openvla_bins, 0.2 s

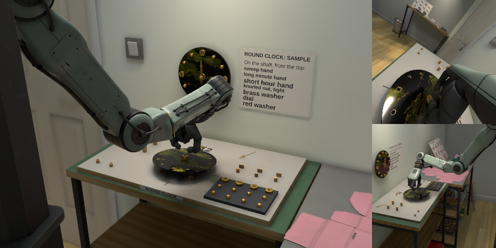R -4 90 1342, 3 93 38, -77 -22 59, 16, tips 22 31 128, 23 81 130, 8 52 90, -13 48 80. Base. Camera 1517, -2 -93 -38

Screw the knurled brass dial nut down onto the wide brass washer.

128 131 130 123 127 131 37 128 128 128 128 128 128 128 128 128 128 128 128 128 128 128
